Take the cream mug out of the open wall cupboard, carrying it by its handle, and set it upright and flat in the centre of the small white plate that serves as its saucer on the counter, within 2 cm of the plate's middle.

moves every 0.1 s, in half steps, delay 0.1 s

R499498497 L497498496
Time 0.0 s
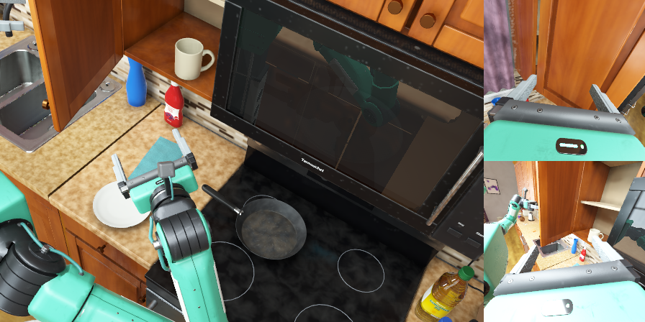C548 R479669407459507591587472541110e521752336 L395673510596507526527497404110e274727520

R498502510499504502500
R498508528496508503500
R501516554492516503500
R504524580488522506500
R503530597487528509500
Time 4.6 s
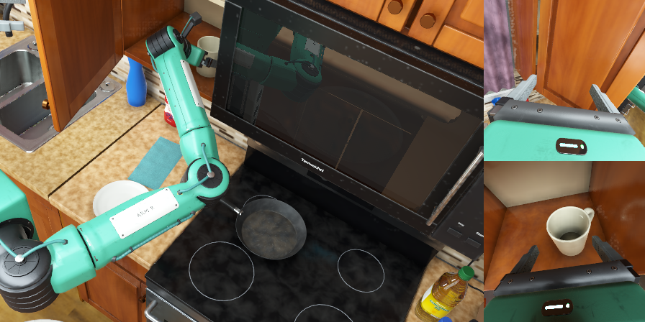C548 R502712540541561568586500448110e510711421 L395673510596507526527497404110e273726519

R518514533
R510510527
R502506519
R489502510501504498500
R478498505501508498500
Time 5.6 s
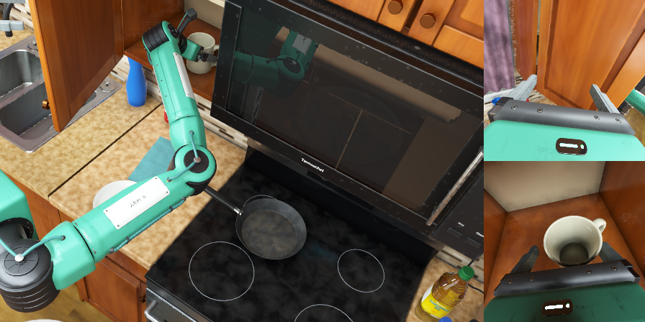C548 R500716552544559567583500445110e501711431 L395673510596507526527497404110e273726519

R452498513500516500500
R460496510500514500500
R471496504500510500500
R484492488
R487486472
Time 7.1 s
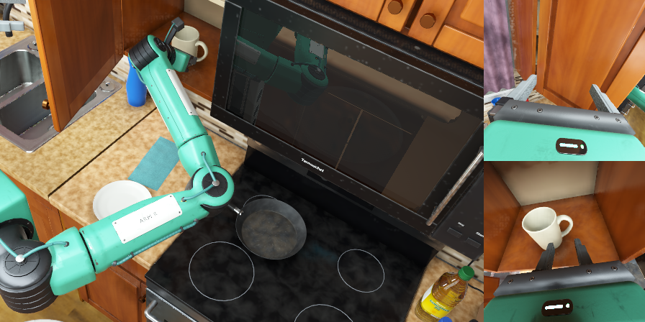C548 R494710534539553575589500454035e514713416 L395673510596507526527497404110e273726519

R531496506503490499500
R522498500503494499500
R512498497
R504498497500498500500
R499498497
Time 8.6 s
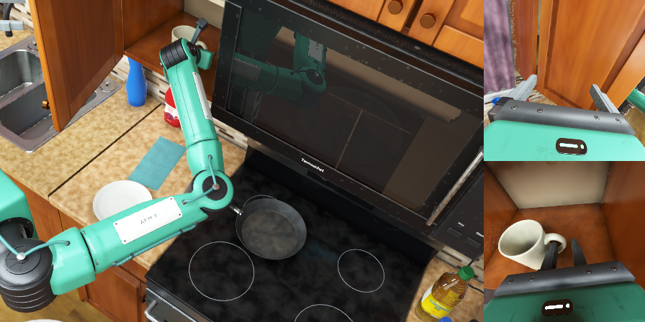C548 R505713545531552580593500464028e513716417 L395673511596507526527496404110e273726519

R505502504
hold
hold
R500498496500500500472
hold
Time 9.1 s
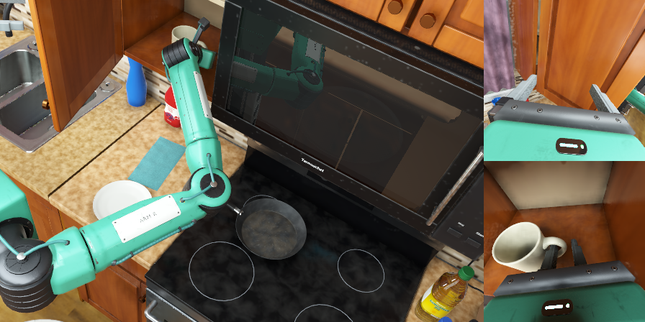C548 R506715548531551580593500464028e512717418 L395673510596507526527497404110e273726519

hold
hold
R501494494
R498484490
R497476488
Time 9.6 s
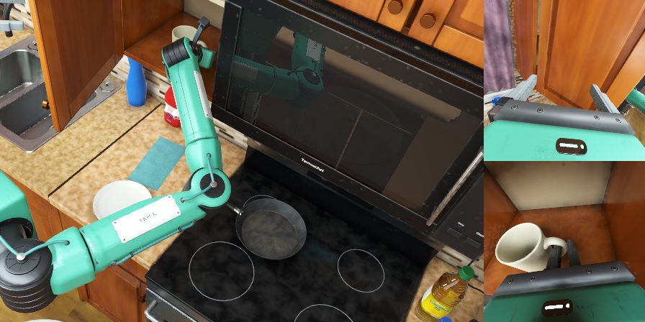C548 R506714548531551580593501464013e512716418 L395673510596507526527496404110e273726519

R494470488
R494474490
R497486492
hold
R500496496
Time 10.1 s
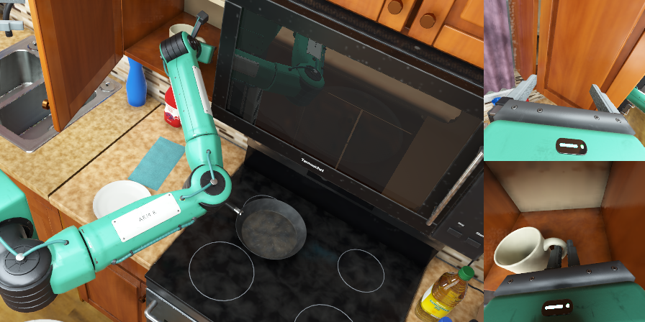C548 R505709546532552580593499464012e512714418 L395673510596507526527496404110e273726519

R500496496504500502500
hold
hold
R490494484502498501500
R481494471502496501500
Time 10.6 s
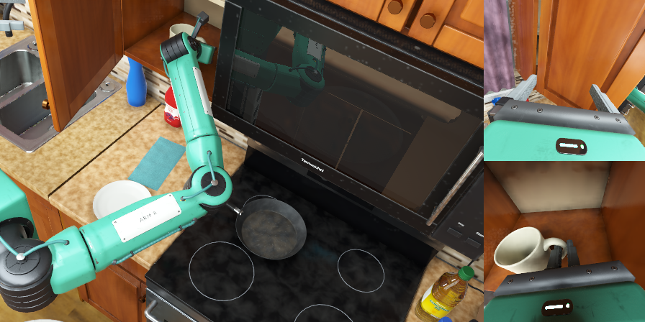C548 R505709546531551580593500464012e512714418 L395673510596507526527496404110e273726519

R469494454504494502500
R459492441505492503500
R446490428508488502500
R438490420508486502500
R434500416508486502500e527518447
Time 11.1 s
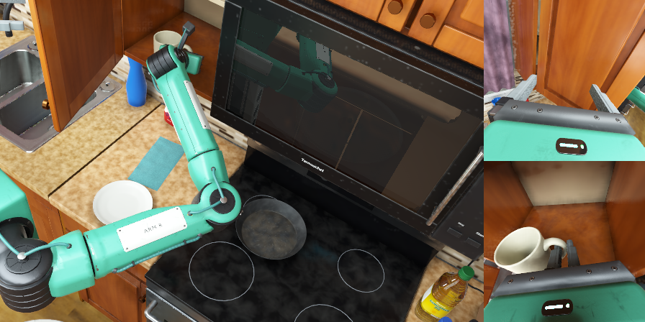C548 R494708532524547585596501472012e518717409 L395673510596507526527496404110e273726519

R433514417508484502500
R436534425508482502500
R440554434505480503500
R451574448504480502500
R463588462504482502500e508556455
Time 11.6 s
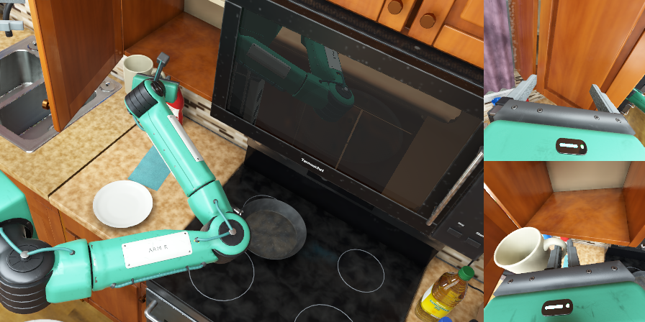C548 R478715514512542590599503486012e524726395 L395673510596507526527496404110e273726519

R472598476501484503500
R476602484499484502500
R479604488500484500500
R480604486502484501500e492556465
R482602487502484501500
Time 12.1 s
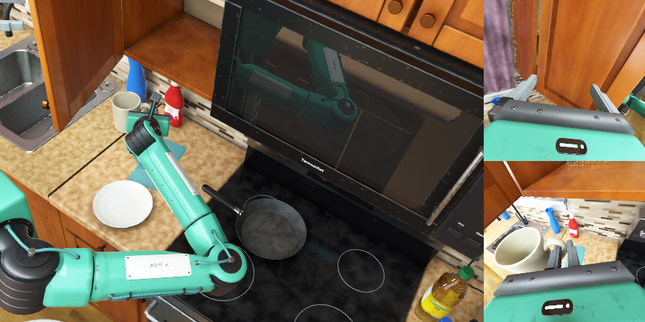C548 R470745508496541591600503503012e524742385 L395673510596507526527496404110e273726519

R484602488500484500500
R482604487499484502500
R482602487499486502500e489540477
R482602487500486500500e489534481
R481602489500484500500e487532485
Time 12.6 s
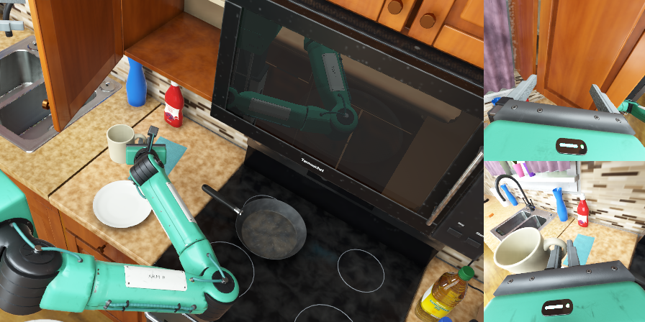C548 R465773506484541589599503517012e521756377 L395673510596507526527497404110e274727519

R484602488499486502500e481544484
R485602489499488502500e474554485
R487602490499490502500e469560485
R489598490501492503500e466556488
R493590492502494501500e469548492
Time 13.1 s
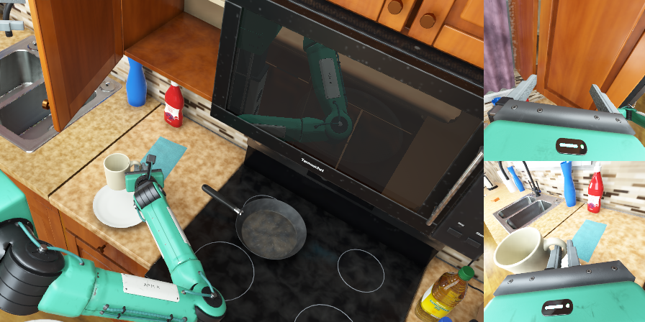C548 R462802504473542587596504528012e515769372 L395673510596507526527496404110e273726519

R494578493500496500500e471538495
R496564494e477532498
R498552495499498502500e481522502
R499536497e489512504
R499522497e495504506
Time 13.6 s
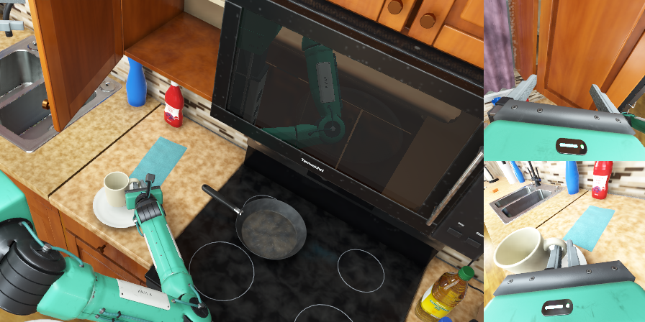C548 R461821504470541586595504531012e508780370 L395673510596507526527496404110e274727519

R500512496e500500504
Re503498504
R500496496
hold
R499498497
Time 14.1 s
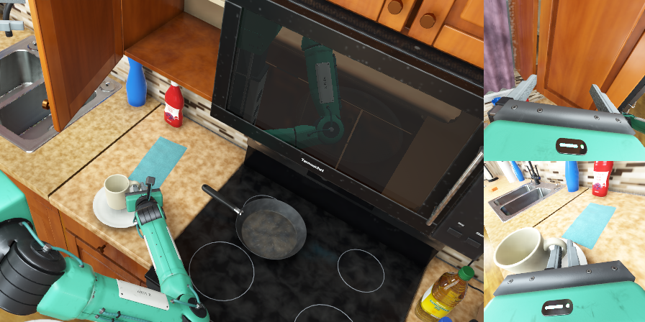C548 R461823504470542586595504531012e507781370 L395673510596507526527496404110e274727519

R503510499
R505522503502500501500
R507528503
R504528500502500501500
R501522498
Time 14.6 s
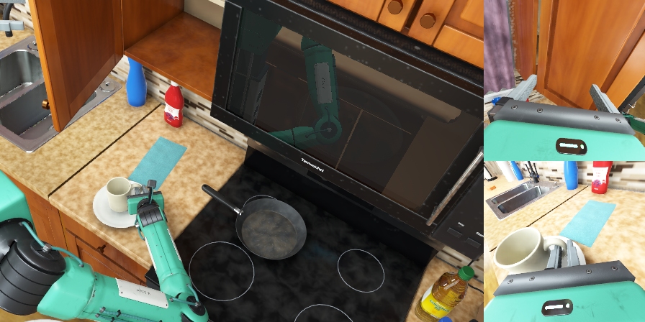C548 R462829505471541586595503531012e506781372 L395673510596507526527496404110e274727519

R500516496
R500506496
hold
hold
hold
R501500498501500498513
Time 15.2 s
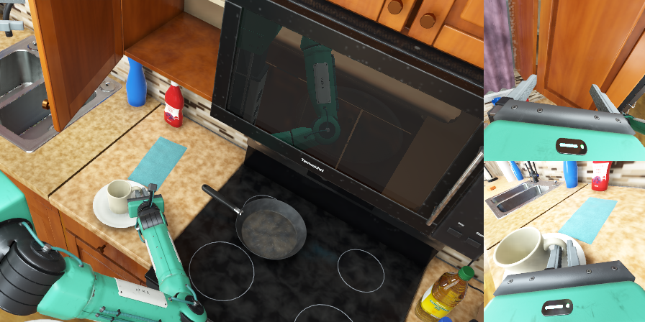C548 R462832505470540587595504531012e505782372 L395673510596507526527497404110e274727519

hold
hold
hold
R501496489
R507494477
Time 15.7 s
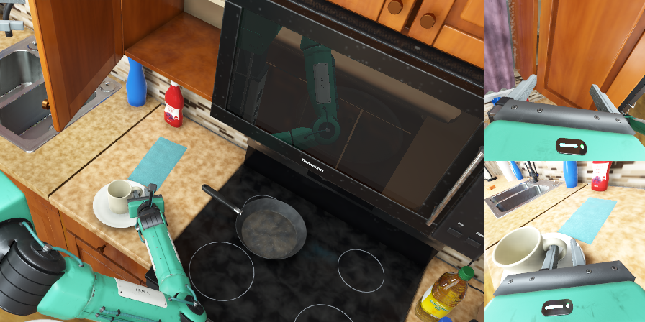C548 R462832505470540587595503531025e505783372 L395673510596507526527496404110e274727519

R512490461
R514486451
R519480441
R525468428
R526462422
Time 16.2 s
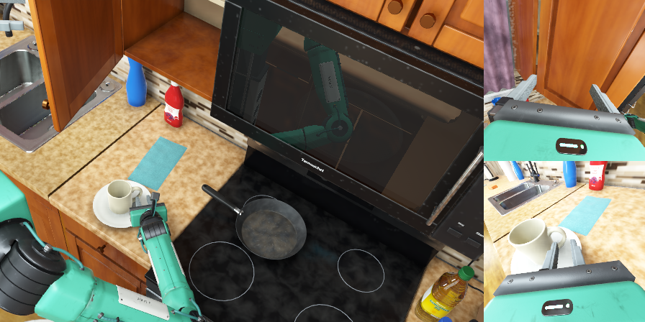C548 R465829495471540587595503531025e508780362 L395673510596507526527497404110e274727519

R523466427
R517472441500500500540
R511480459500500500540
R507488477500498500540
R504494491500498500540
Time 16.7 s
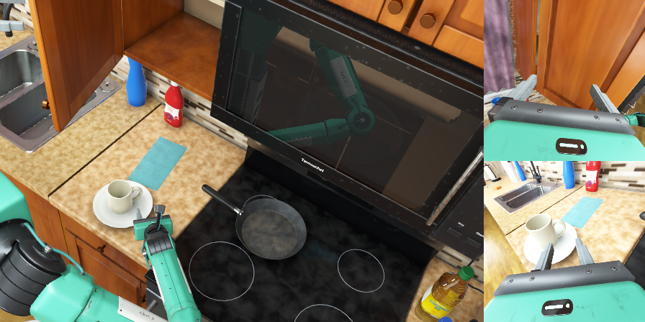C548 R471821477471540587595503531056e513772345 L395673510596507526527497404110e274727519

R499496497500500500540
R499498497500500500525
hold
hold
hold
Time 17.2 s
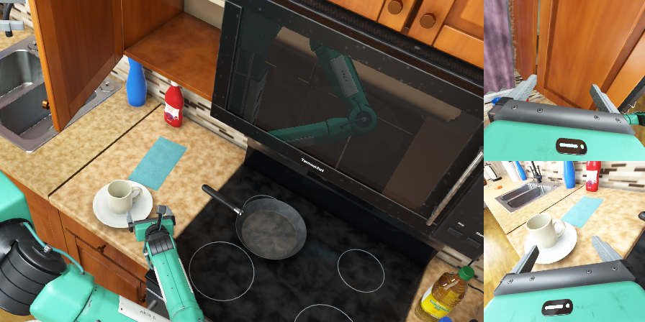C548 R472821477470541586595503531109e514770345 L395673510596507526527497404110e274726519

hold
hold
hold
R498498499
hold
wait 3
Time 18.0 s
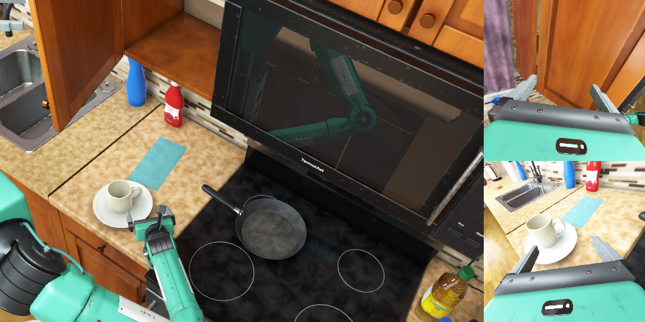C548 R471821477470541586595503531109e514770345 L395673510596507526527497404110e274727519

hold
hold
hold
hold
hold
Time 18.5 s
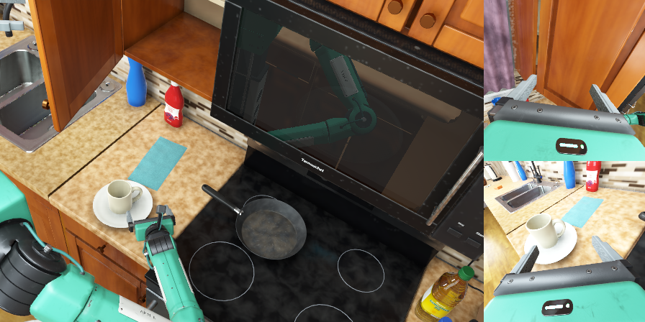C548 R471821477470541586595503531109e514770345 L395673510596507526527497404110e274727519

done
